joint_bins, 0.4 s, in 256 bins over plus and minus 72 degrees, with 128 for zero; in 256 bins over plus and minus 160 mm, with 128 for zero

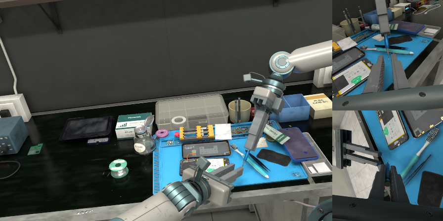R joints 61 76 -77 115 118 -57 -158, 459 -287 81, -3 69 -72, 1 -72 -69, 10. L joints 65 21 -103 108 -141 8 22, 460 -205 46, 1 -94 -33, -100 -1 0, 16. Torso joints 665. Camera 71 391 690, 63 -58 -51, -72 -68 -12

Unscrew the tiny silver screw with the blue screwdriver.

128 128 128 128 128 129 128 1 128 128 128 128 128 127 128 33 128
